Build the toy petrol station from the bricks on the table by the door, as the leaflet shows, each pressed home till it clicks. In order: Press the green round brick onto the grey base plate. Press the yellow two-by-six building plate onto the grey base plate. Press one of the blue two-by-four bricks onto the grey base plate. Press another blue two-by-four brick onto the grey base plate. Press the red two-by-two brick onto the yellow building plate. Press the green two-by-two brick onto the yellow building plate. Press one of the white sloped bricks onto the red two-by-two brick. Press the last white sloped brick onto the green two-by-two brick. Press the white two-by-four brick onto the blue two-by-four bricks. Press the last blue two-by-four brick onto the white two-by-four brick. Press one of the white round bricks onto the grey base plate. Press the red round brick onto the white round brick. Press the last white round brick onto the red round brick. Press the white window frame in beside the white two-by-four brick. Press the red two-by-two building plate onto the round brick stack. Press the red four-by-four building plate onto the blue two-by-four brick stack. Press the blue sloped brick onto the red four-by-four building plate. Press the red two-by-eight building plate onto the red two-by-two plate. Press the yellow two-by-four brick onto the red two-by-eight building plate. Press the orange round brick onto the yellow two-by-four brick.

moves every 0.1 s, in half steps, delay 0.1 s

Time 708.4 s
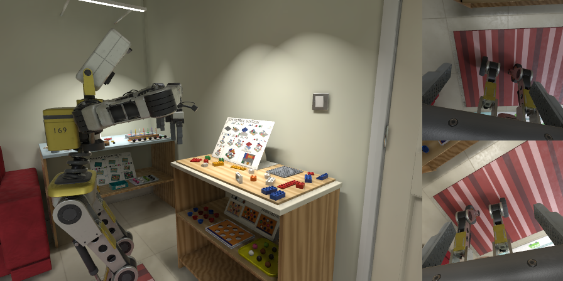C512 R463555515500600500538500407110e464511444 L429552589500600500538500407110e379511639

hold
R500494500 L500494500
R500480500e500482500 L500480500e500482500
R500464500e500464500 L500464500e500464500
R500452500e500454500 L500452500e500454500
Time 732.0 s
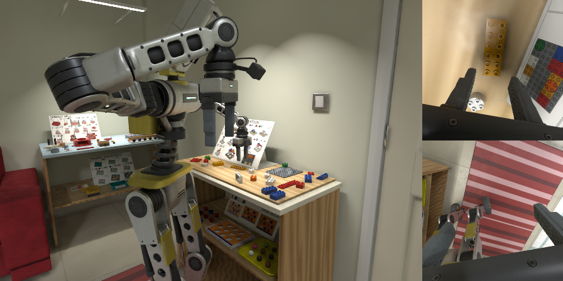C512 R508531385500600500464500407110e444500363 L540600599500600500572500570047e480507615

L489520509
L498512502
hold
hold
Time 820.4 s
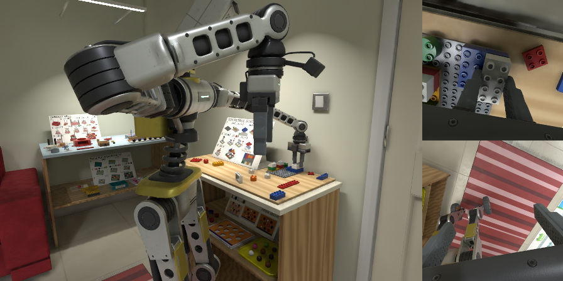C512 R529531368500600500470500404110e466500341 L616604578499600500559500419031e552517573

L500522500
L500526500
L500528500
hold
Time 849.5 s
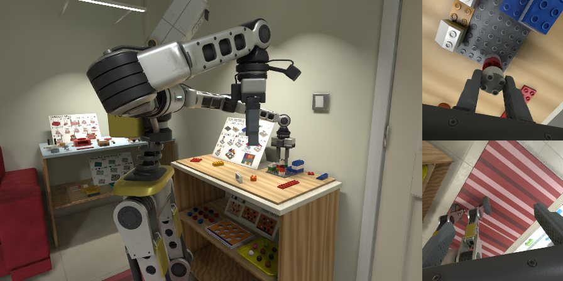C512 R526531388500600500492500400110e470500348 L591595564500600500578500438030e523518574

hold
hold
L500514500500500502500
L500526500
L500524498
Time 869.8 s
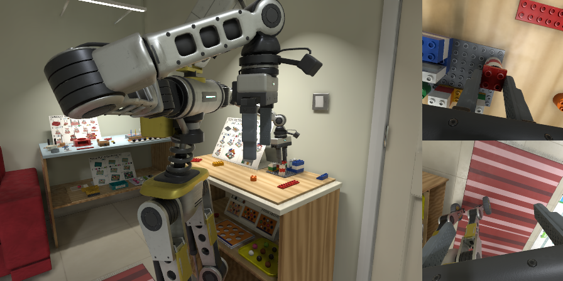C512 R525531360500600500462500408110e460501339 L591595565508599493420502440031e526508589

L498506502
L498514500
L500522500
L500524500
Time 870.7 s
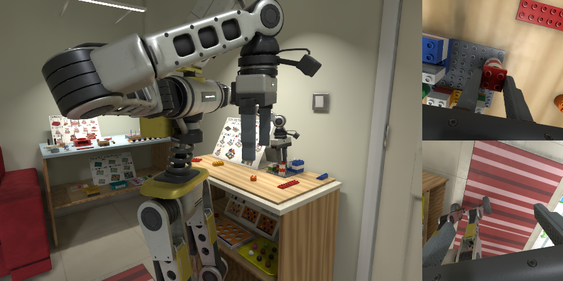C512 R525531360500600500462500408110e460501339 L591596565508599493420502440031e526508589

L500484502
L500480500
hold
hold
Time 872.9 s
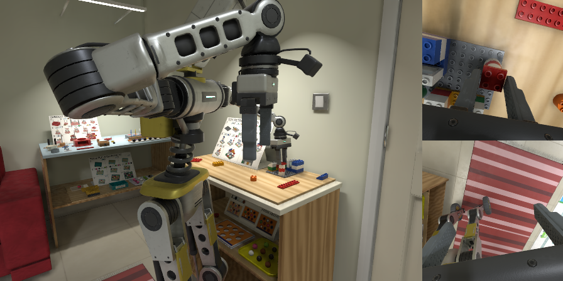C512 R525531360500600500462500408110e460501339 L591596565507599490420499440041e526508589

L498478500500500502500
L492462503502498504500e478502503
L461460515509492505500e455500509
L432466524513490508537e437498510
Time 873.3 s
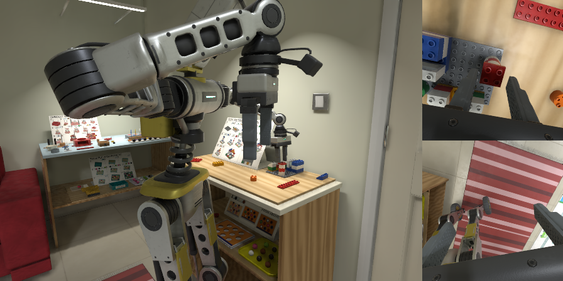C512 R525531360500600500462500408110e460501339 L590591566505599491421499439041e521508590

L431480526513490508500
L450494520509492507500
L471502512
L490500503502500502500
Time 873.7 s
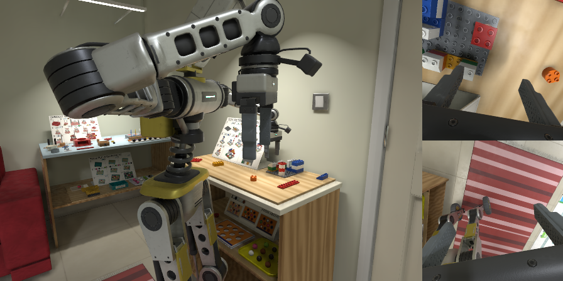C512 R525531360500600500462500408110e460501339 L577587571500600500426500433078e512507591

hold
hold
hold
hold
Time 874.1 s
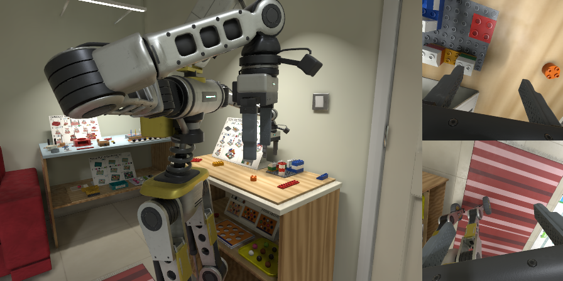C512 R525531360500600500462500408110e460501339 L576587571500600500425500433078e512507591

B496500504
B485500516
B470499532
R497496504 L495500505 B456498547
B446497556
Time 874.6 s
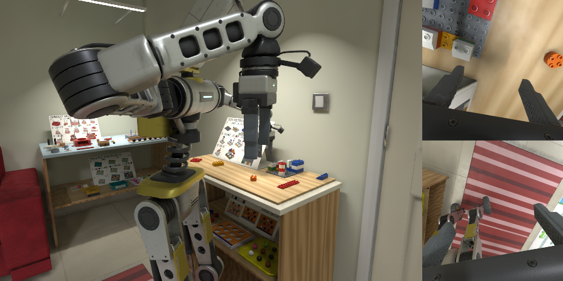C512 R524531366500600500468500405110e461501342 L562587580500600500430500429078e491507597

L496500500 B442497560
B444497559
B451498553
B462498541
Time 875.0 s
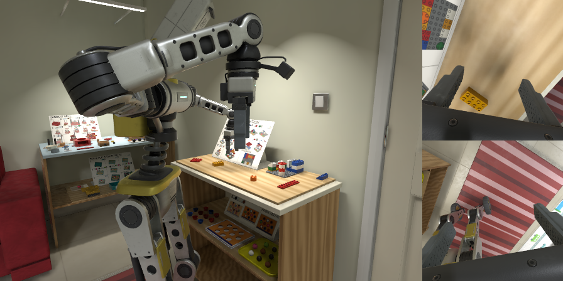C512 R518531384500600500485500401110e461501349 L518587601500600500443500418078e446507605

B477499526
R504504498
R504504498 L506500497
hold
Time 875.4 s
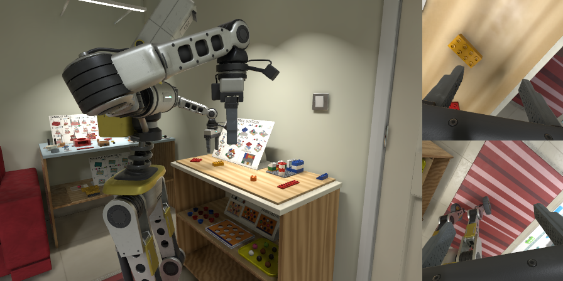C512 R516531389500600500491500400110e461501350 L501587606500600500449500414078e435507606

hold
L498500502
hold
hold
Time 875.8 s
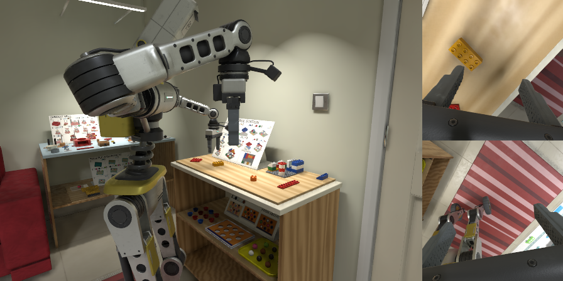C512 R516531389500600500491500400110e461501350 L503587606500600500448500414078e435507606

hold
L488500516500498500500
L476500533500494500500
L460500553500490500500
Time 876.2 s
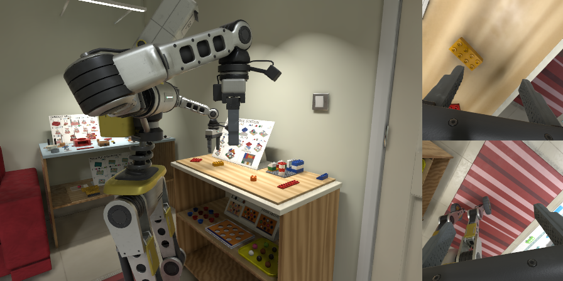C512 R516531389500600500491500400110e461501350 L501587608500600500449500414078e433506605

L450502566500490500500
L441504580500488500500e462498486
L438508584500486500500e466506488
L438512586500484500500
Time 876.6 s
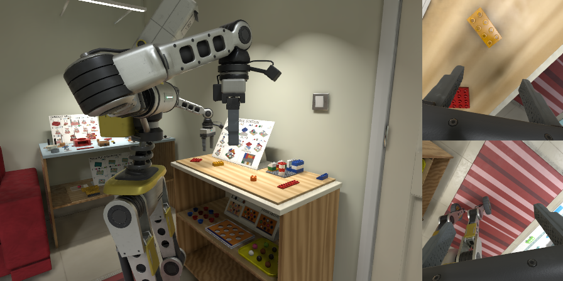C512 R516531389500600500491500400110e461501350 L490588623500600500457500410078e426506603

L438518586500486500500
L440530584500486500500
L443542575502486500500
L458550555502488500500
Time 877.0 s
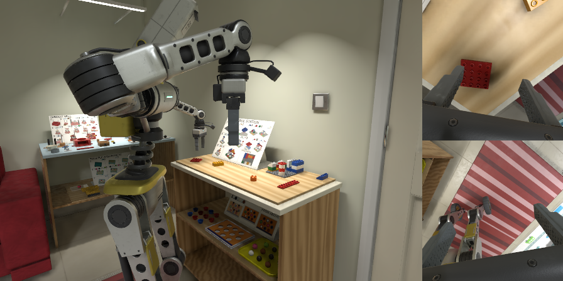C512 R516531389500600500491500400110e460501350 L477593641500600499467499406078e425508602

L476552533502490500500
L492540513
L498524504
L502510500
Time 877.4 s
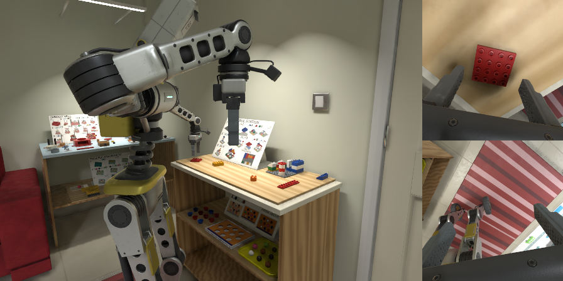C512 R516531389500600500491500400110e460501350 L472603647500600500472500404078e428511603

L500504500
hold
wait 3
L502500500
hold
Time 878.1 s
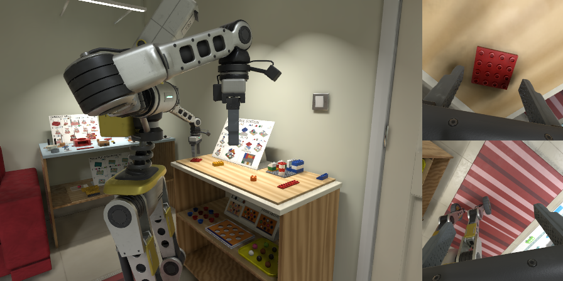C512 R516531389500600500491500400110e461501350 L473604647500600500472500404078e428511604

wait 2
L500522498e506512501
L498540498e513524505
L500538500
L500524500
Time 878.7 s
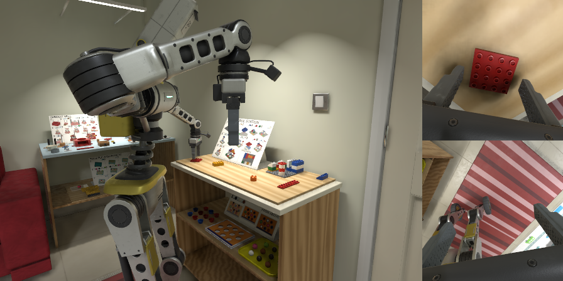C512 R516531389500600500491500400110e461501350 L472609647500600500472500404078e430515604

L500514500500500500500
L498510500498498500460
L500504500500500500460
L502500500500500500460
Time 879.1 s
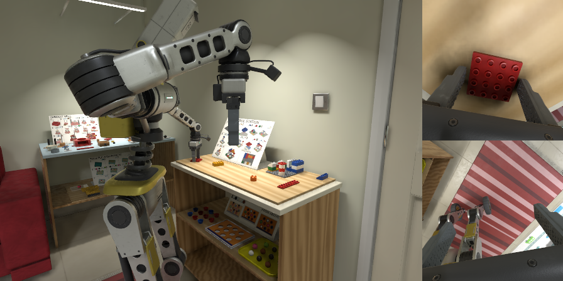C512 R516531389500600500491500400110e461501350 L473612647500600500473500404063e432516604

L500500500500500500490
L500498500500500500490
L500482500500496500490
L500464498500490500500
